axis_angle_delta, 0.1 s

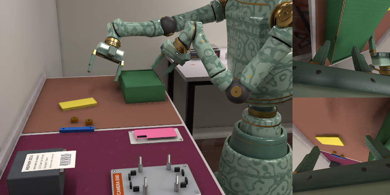R 722 -67 82, 39 48 -79, -90 2 -43, 105. L 490 -28 96, 55 -29 -78, 81 -6 59, 51. Base. Camera 876 1268 487, -23 -91 -36, -97 25 0

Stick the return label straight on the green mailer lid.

right position: 0.0 0.0 0.0; rotation: -0.19 -0.71 -0.68 0.1
left position: 0.3 1.6 3.0; rotation: 0.80 0.41 0.44 0.1
base: 0.0 0.0 0.0
